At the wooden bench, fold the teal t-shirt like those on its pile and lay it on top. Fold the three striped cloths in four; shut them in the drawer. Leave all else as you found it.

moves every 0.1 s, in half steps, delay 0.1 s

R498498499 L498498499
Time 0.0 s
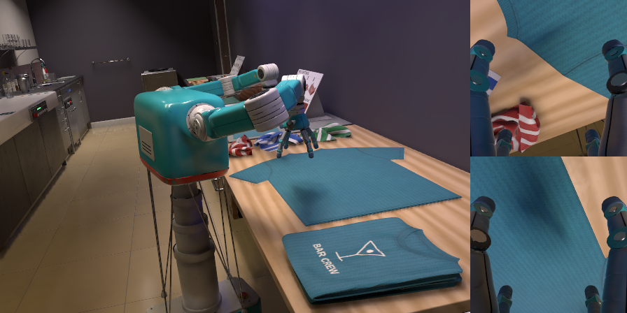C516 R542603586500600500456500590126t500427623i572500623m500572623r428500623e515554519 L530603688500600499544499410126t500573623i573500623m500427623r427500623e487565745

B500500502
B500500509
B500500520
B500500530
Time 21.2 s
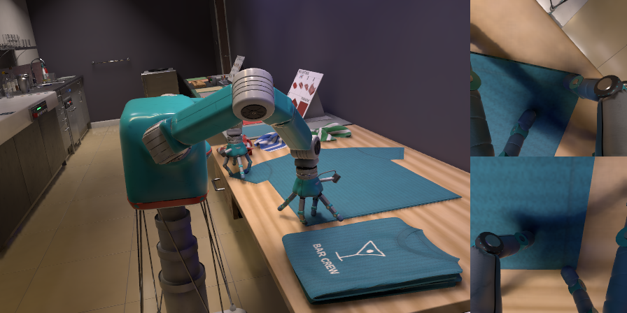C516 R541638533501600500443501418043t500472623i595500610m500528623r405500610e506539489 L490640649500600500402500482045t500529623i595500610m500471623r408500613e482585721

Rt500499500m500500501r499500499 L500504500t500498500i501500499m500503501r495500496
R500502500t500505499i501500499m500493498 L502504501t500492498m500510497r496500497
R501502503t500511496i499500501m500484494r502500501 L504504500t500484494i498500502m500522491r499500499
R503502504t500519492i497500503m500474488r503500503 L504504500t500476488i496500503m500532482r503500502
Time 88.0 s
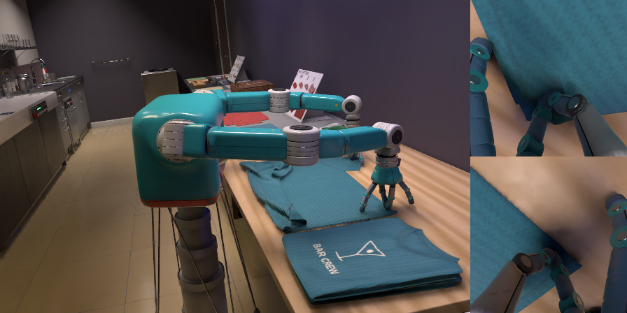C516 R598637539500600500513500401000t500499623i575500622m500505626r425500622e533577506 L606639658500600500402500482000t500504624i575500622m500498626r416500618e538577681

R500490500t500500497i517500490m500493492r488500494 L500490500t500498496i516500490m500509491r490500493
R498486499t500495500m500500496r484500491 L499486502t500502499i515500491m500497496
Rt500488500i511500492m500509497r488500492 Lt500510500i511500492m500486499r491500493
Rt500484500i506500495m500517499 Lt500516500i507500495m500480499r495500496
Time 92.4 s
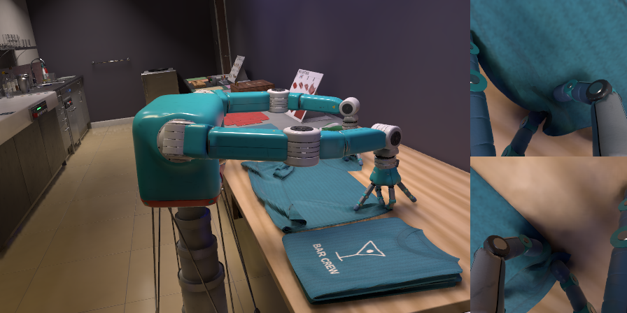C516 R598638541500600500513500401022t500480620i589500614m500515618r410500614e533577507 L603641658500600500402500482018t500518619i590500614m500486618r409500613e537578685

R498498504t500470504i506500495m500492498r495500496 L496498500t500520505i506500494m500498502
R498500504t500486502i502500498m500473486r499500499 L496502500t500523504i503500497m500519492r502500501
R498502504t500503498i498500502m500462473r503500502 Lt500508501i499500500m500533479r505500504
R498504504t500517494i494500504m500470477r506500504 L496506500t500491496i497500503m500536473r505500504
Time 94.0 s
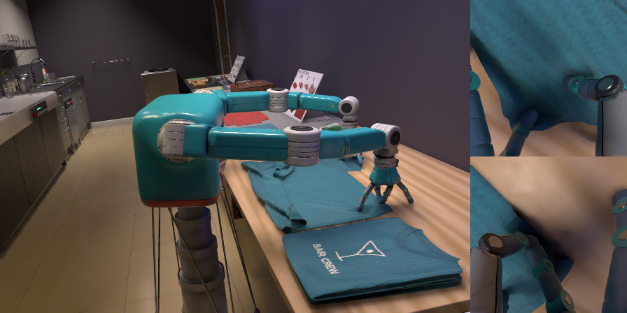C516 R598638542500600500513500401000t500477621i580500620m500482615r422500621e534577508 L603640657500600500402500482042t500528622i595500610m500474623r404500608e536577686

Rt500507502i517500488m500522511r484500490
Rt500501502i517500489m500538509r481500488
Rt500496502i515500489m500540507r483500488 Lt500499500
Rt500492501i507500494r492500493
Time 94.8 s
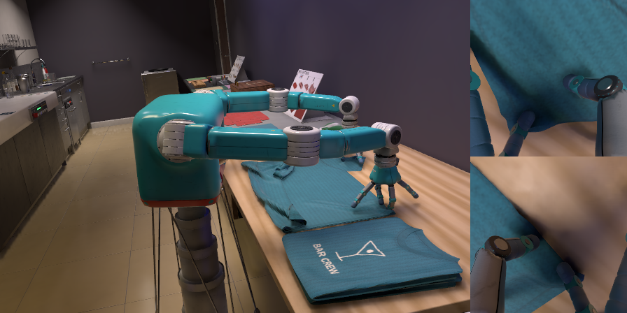C516 R598637542500600502513502401035t500476624i596500608m500525623r404500608e533577507 L603639658499600499402498482048t500529623i595500610m500468624r404500608e536577685

R497484496506500501500t500495499m500503501 L501486503498500504500t500502500m500499499
R497484496504500500500t500496499m500501501 L502486505498500504500m500503499
R499488497504500500500t500492500m500506501 L503490504500500504500t500509500m500496499
R499492497t500491500m500508500 Lt500508500
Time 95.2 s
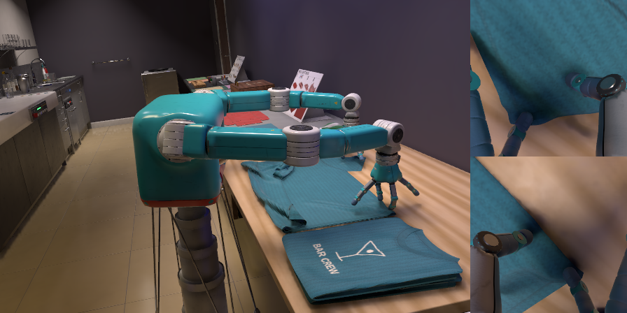C516 R598635541499600506513506401050t500469623i596500608m500532623r404500608e533576505 L604637659495600499402495482053t500532623i595500610m500466623r404500608e537576683

L498496499
hold
hold
hold
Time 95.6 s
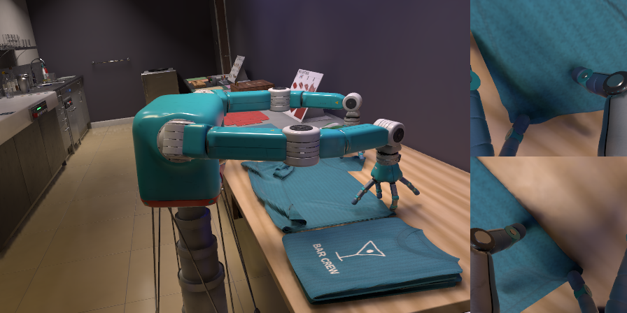C516 R598634541499600507513507401065t500461623i596500608m500539623r404500608e533576504 L604637659494600499402494482065t500539623i595500610m500461623r404500608e538576681

hold
hold
R497502501 L500502500
R497506501 L502506501
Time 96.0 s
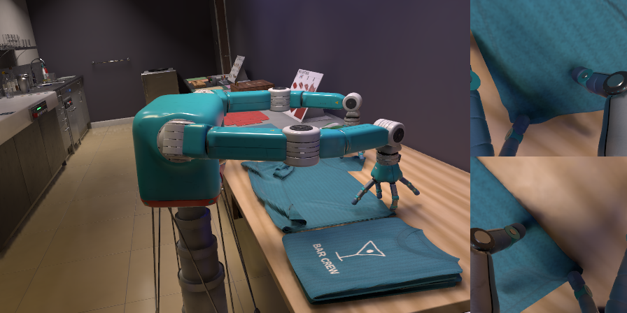C516 R598634541499600507513507401066t500461623i596500608m500540623r404500608e533576504 L604637659495600499402494482066t500539623i595500610m500460623r404500608e538576681

R497508501 L503508499499500502500
R497508501 L501508498
R496508500 L501508498
R496508500 L502508501
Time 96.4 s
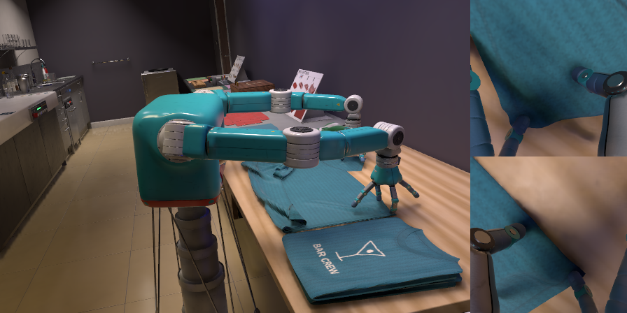C516 R598637541499600507513507401066t500461623i596500608m500540623r404500608e533577504 L605639658494600498402493482066t500539623i595500610m500461623r404500608e538577679

L500506500
R499504502 L498506499501500503500
R497504505 L492504498m500498501
R497504510 L488504498m500497502
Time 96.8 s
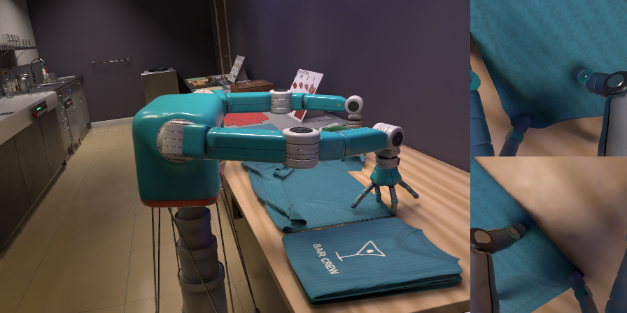C516 R597637541499600507513507401065t500461623i596500608m500540622r404500608e533577504 L605640659494600499402494482064t500539623i595500610m500462622r404500608e539577677

R495502513m500500501 L485504499
R495502513 L485506499m500499501
R495504513 L483506498
R497504514m500498501 L482506500m500502501
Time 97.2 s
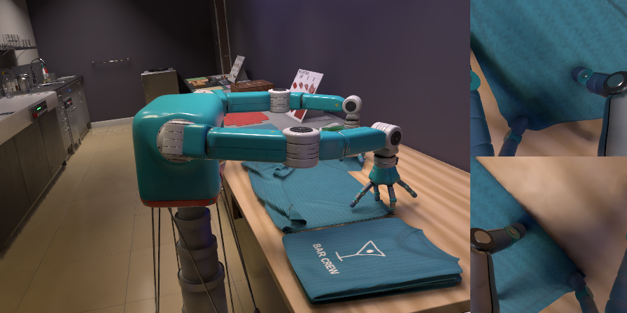C516 R597637543499600506513506401067t500461623i596500608m500542623r404500608e533577505 L603639658494600499402494482069t500539623i595500610m500457623r404500608e538577681

R497504514m500497501 L482506500t500499500m500502500
R495504513 L484506501t500494499i500500499m500508499r502500501
R495504513 L485506499t500490498i497500502m500515498r505500504
R495504513m500496501 L485506499t500489497i495500504m500518497r505500504
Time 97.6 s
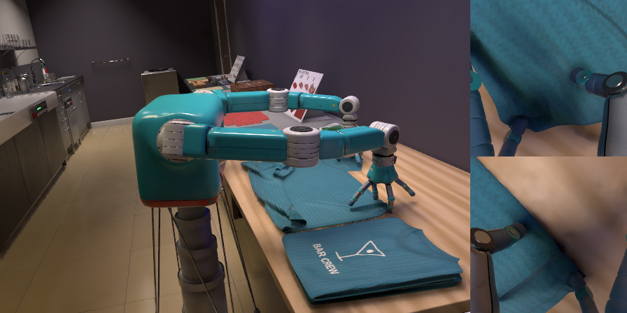C516 R596637545500600506513506401067t500461623i596500608m500541623r404500608e533577506 L600640658494600499402494482063t500536623i594500610m500460622r405500609e537577685

Lt500493499i495500504m500512499r505500504
L493502501t500496500i497500503m500505500r505500504
Lt500498501m500500501r505500504
Lt500499501i501500499m500498502r505500503
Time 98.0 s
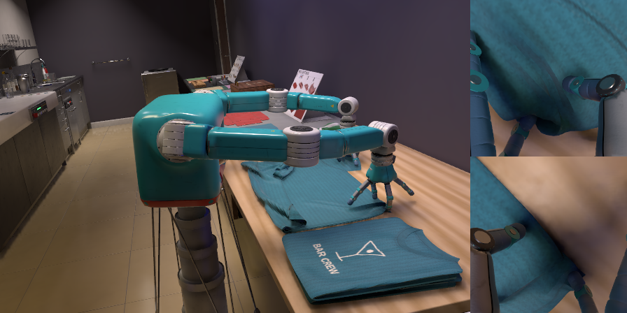C516 R596637547500600506513506401066t500461623i596500608m500540623r404500608e533577507 L599640657494600499402493482041t500527621i587500616m500473621r411500614e536577687

Rt500501500 Lt500498500i502500498m500500501
R498504504500500500500t500505499i499500501m500492499r501500501 L497500501501500498500t500494499i501500499m500506499r502500501
R497504505497500501500t500503500i501500500m500496500r500500501 L497500501500500496500t500490497i497500502m500513496r503500502
R497504505496500500500t500506499i499500501m500491498 L496500500500500496500t500486495i494500504m500518493r503500502
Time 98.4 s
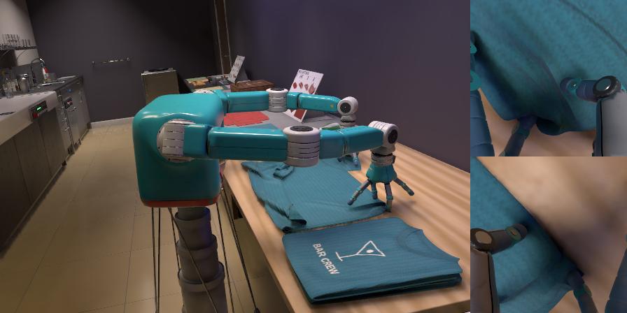C516 R596637547500600505513505401060t500463623i596500609m500537623r404500608e533577507 L599640657495600499402494482035t500523621i588500615m500476621r415500616e536577687

R498502504496500500500t500516496i496500503m500477493r504500504 L496498500501500494500t500488496m500516494r504500503
R496500503496500500500t500527489i495500504m500463483r505500505 L497496501501500494500t500493498i495500503m500508498r505500503
R498498504494500499500t500527487i495500504m500464480r506500505 L497496501501500494500t500499501m500500502r506500503
R499496502t500515494i495500504m500482492r506500505 Lt500502503i497500501m500495504
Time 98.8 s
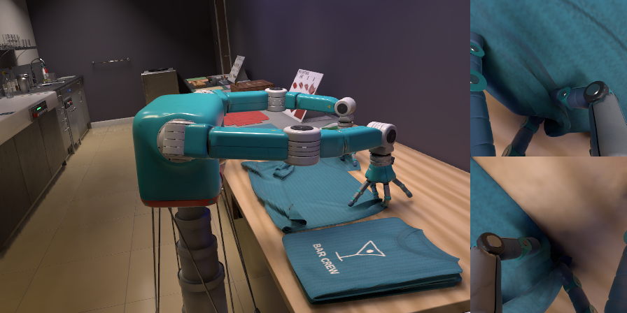C516 R596638547500600501513501401012t500484616i593500611m500510614r408500612e534577509 L598641657499600499402499482006t500511617i582500619m500491615r420500620e535577690

Rt500501503i495500504m500501505r505500504 Lt500503503i498500501m500494504
Rt500498505i494500504m500506508r505500504 Lt500502503i499500500m500495504r499500500
Rt500497503m500507506 Lt500500502i501500499r497500498
R497496501t500495503i499500500m500509505r499500499 Lt500502501i505500497m500497502r493500496
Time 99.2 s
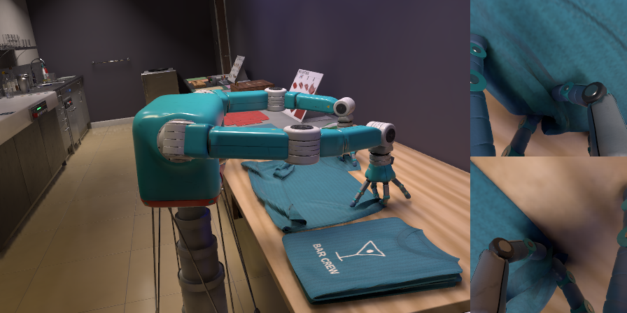C516 R596638547500600500513500401005t500488618i588500615m500506615r413500616e534577510 L598640657500600500402500482015t500514621i579500620m500486620r423500621e534577691

Rt500490503i507500495m500515505r495500496 L498498499t500507502i511500493m500494502r489500493
Rt500487503i511500492m500518505r494500495 Lt500510502i511500493m500492502r485500490
Rr492500494 Lt500509502i511500493m500492502r487500491
Rr493500494 Lt500508501i508500494m500493502
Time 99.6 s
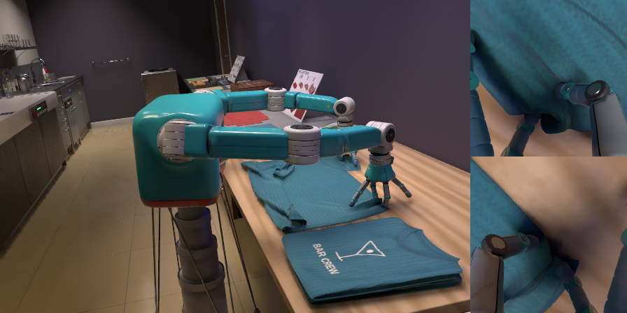C516 R596638548500600500513500401029t500478622i591500613m500520622r411500614e534577510 L598640657500600500402500482023t500518622i588500615m500482622r412500615e534577691

Rt500496501m500505501 L497500501t500506501i506500495m500494502
Lt500505501
Rm500503500 Lm500495501
Rt500501500m500499500 Lt500499501m500499501
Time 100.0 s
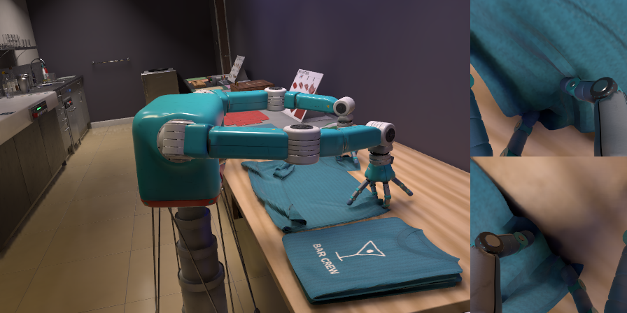C516 R596638548500600500513500401043t500471623i596500609m500528623r404500609e534577510 L598640657500600500402500482034t500525623i596500609m500477623r404500609e534577691

R499500502t500506498i499500501m500492498r501500501 Lt500494498i499500501m500508497r501500501
Rt500511496i495500504m500485495r504500503 Lt500488495i495500504m500517493r503500503
R499498502t500514495m500480492r505500504 L497502501t500483492m500523488r506500505
Rt500508497i495500504m500488495r505500504 Lt500490495i495500504m500515493r506500505
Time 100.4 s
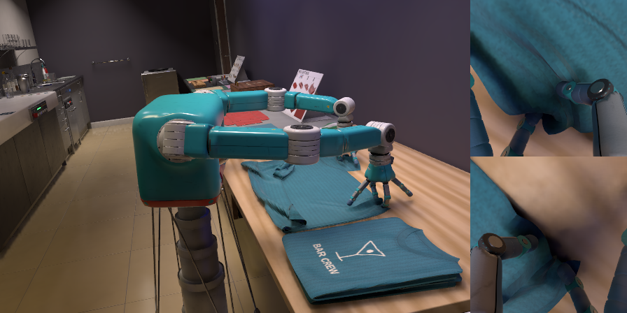C516 R596638548500600500513500401027t500479621i594500611m500519620r406500610e534577510 L598641657500600500402500482017t500517620i594500610m500487619r405500610e534577691

Rt500502500i495500504m500497500r505500504 Lt500498500i495500504m500504500r506500504
Rt500499502i495500503m500503503r505500503 Lt500503503i495500504m500496504r505500504
Rt500497503i499500501m500505504r501500501 Lt500503503i494500504m500495504r506500504
Rt500494503i508500494m500509504r493500494 Li494500504m500496503r506500504
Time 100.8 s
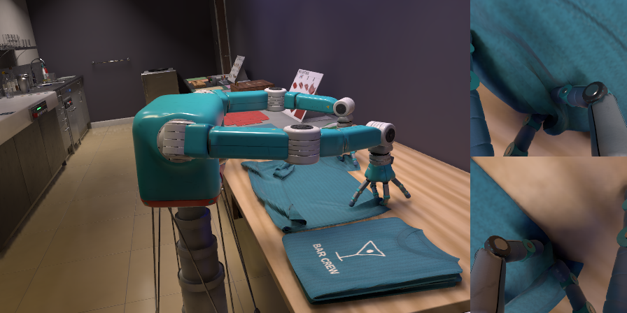C516 R596638548500600500513500401016t500483620i588500615m500513619r412500614e534577510 L598641657500600500402500482006t500512620i588500615m500493618r412500615e534577691

R496498503t500499501i507500495m500501502r493500495 L496496500t500500502i495500503m500498503r501500501
Rt500504499i500500499m500495499r499500500 Lt500499501m500499502
Rt500509497i497500503m500487495r504500503 Li501500499m500498502r496500497
R499496502t500511495i495500504m500485492 Lt500502501i509500494m500496502r493500494
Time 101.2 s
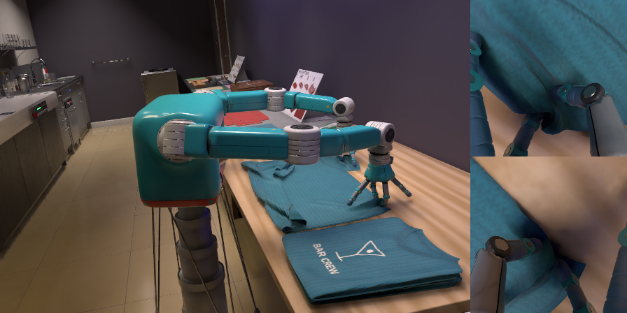C516 R596638548500600500513500401018t500483621i592500612m500514621r406500611e534577510 L598640657500600500402500482009t500512621i583500618m500490621r414500617e534577692

R499496502t500514493i495500504m500481488r505500504 Lt500502502i511500492m500496502r493500494
Rt500509496i495500504m500487493r506500504 L496498498i510500493m500496502
R497498501t500509495i495500504m500487493 Lt500499500m500502500r492500493
Rt500513492m500484489r506500504 Lt500494497i499500500m500511495r495500496
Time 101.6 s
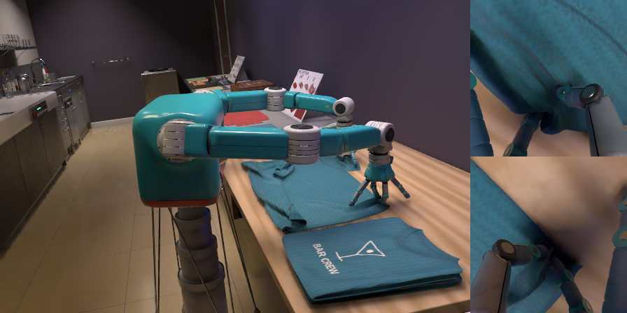C516 R596638548500600500513500401001t500490619i587500616m500505616r413500616e534577510 L598640657500600500402500482012t500513622i594500610m500488622r411500614e534577692

R499498502t500513492i498500501m500484489r506500503 L497500501t500488493i496500503m500519489r499500499
Rt500511494m500487492r506500503 Li495500504r502500502
Rt500509496i499500500m500491496 Lt500493496i495500504m500511493r504500503
Rt500510495i497500502m500489494r505500502 Lt500492496i495500504m500513492r503500502
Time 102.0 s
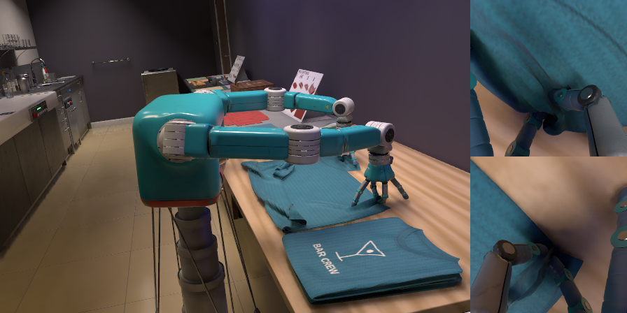C516 R596638549500600500513500401001t500490620i584500618m500504617r420500619e534577510 L597641657500600500402500482001t500509620i591500612m500494619r411500614e534577692

R497496501t500513492i496500502m500485490 Lt500487492i494500504m500519486r503500502
Rt500517490i496500502m500481486r502500501 Lt500483489i494500504m500523481r503500502
R499496502t500522485i498500501m500475479r501500501 L496496500t500479484i494500504m500529474r503500502
Rt500523483i497500501m500473476 Li494500503m500529473r503500502
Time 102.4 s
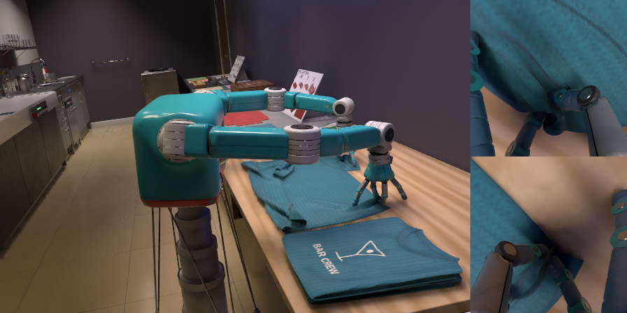C516 R596638549500600500513500401000t500490621i580500620m500504618r424500621e534577510 L597641657500600500402500482000t500508620i584500618m500494619r415500617e534577692

R498498504t500523482m500472474 Lt500478483i496500502m500530472
Ri497500501 L498498499
Ri497500501r501500500 Li497500502
Li496500502
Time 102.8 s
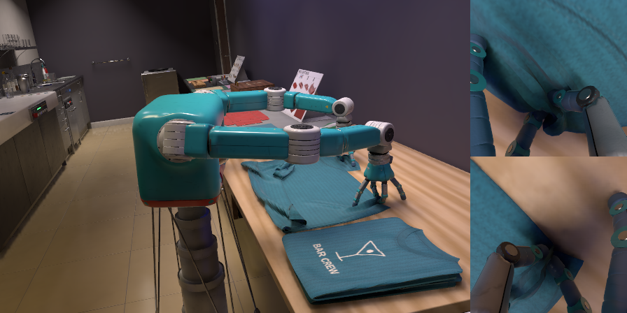C516 R596638549500600500513500401000t500491621i577500621m500504618r424500622e534577511 L597641657500600500402500482000t500507620i580500620m500494619r417500619e534577692

Li497500501
Li499500500
Li499500500
hold
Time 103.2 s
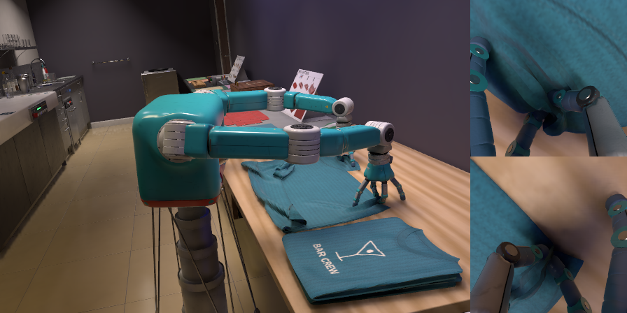C516 R596638549500600500513500401000t500491621i575500622m500504618r425500622e534577511 L597641657500600500402500482000t500507620i577500621m500494619r417500619e534577692

R498496499 L497496501
R496492498 L496488500
R497486496 L495476502
R498480495 L493464501
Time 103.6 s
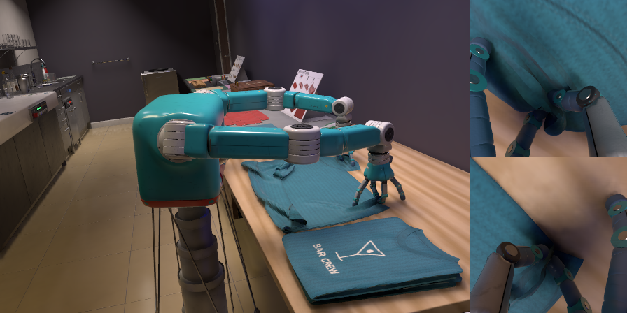C516 R596637549500600500513500401000t500491621i575500622m500504618r425500622e534577510 L597639657500600500402500482000t500508620i576500622m500494619r417500619e534576693

R497476494 L490458502
R493474492 L486454501
R491474491 L483452502
R492474494 L479452500
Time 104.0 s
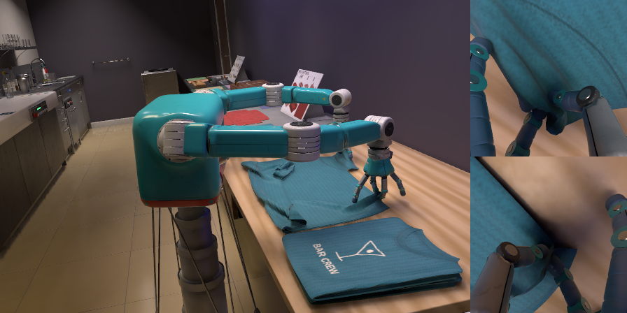C516 R595633547500600500513500401000t500491621i575500622m500504618r425500622e534574508 L595631657500600500402500482000t500508620i576500622m500494619r417500619e533572695

R491474495 L477456501
R488476496 L475456500
R487478495 L475456500
R484480496 L470458500
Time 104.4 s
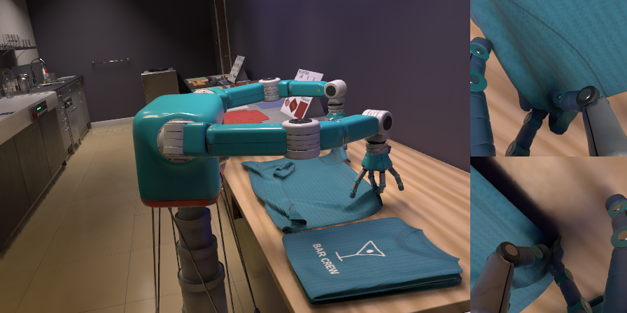C516 R593628546500600500513500401000t500491621i575500622m500504618r425500622e533572505 L590621657500600499402500482000t500508620i576500622m500494619r417500619e531567699

R481482497 L468462501
R481482497 L466462500
R481482497 L464464499
R480484496 L462466500502500501500
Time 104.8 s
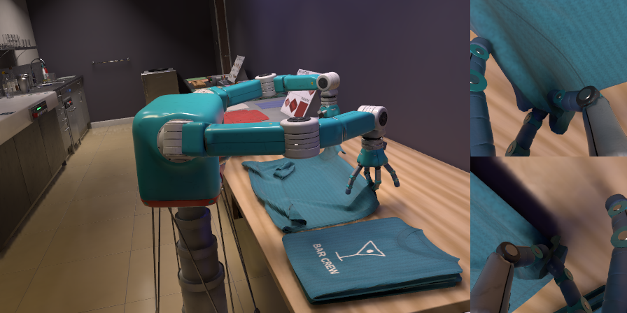C516 R590625546500600500513500401000t500491621i575500622m500504618r425500622e532570501 L583613657500600499402500482000t500507620i576500622m500494619r417500619e528563704

R477484497 L460468499
R475486496 L458470498
R475488496 L458474498
R475488496 L456478497
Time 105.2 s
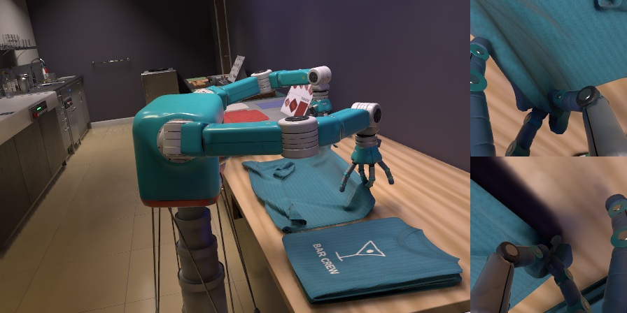C516 R585622545500600500513500401000t500491621i575500622m500504618r425500622e531568496 L575607657500600500402500482000t500508620i576500622m500494619r417500619e525560708

R475490496 L454482496
R473494495 L454488498
R472498497m500472474 L452496497
R472500497 L453504495
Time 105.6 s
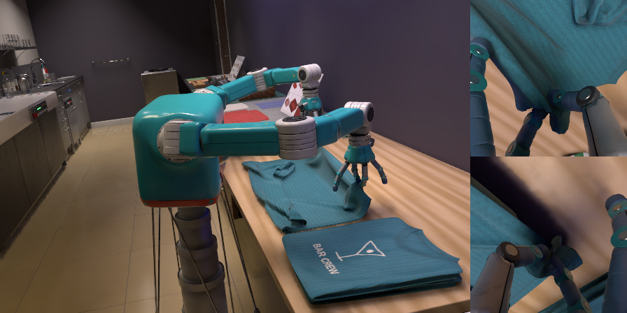C516 R580621544500600500513500401000t500491621i575500622m500504618r425500622e529567492 L565604656500600500402500482000t500508620i576500622m500494619r417500619e521558712

R474504498 L454510494
R475506496 L455514495
R475508496 L455516495
R475510496 L456520497
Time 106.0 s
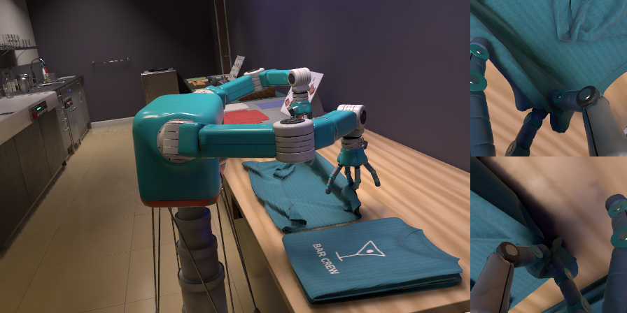C516 R575622543500600500513500401000t500491621i575500622m500504618r425500622e527568488 L557607655500600500402500482000t500508620i576500622m500494619r417500619e518558716

R477512497 L457522495
R479512498 L460522495
R479510498502500501500 L460524495
R479510498 L460526495
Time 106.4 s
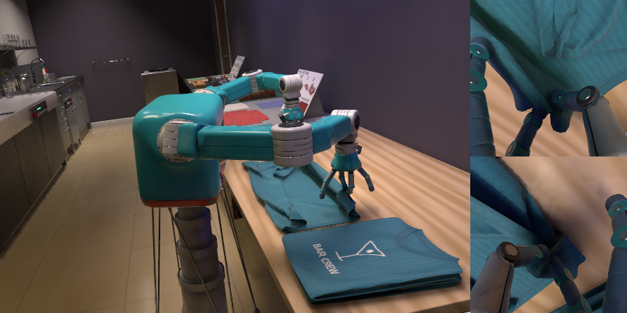C516 R570626542500600500513500401000t500491621i575500622m500504618r425500622e525569485 L547613653500600500402500482000t500507620i576500622m500494619r417500619e515560719

R480512499 L463528494e494506506
R482512500 L464530495e496504503
R483512498 L467530494e497512505
R485512499 L469532495e500520504
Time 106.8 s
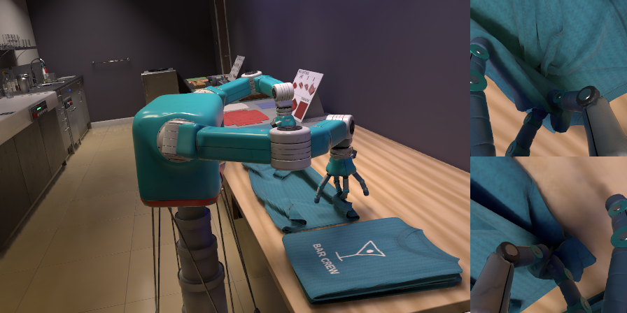C516 R566629542500600500513500401000t500491621i575500622m500504618r425500622e524570482 L539620652500600500402500482000t500507620i576500622m500494619r417500619e514561720

R487512500 L471534496e499516502
R488512498 L472534497e499518502
R489510499 L477528497e501518498
R493506501 L484520496
